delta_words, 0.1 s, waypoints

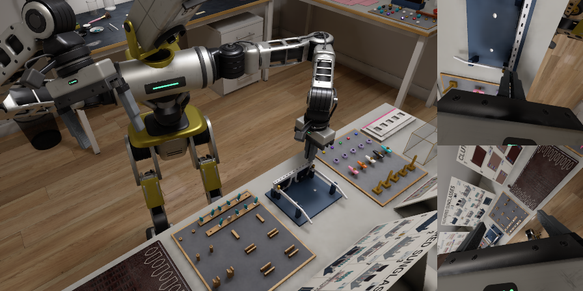R -217 366 459, 31 90 -32, -94 34 6, 110. L 245 700 726, 0 100 0, -56 0 83, 4. Base. Camera 799, -3 66 75, 100 5 0

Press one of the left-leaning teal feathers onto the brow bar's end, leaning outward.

R right 0 L left 1 down 6 away 1 close 4 B500500500
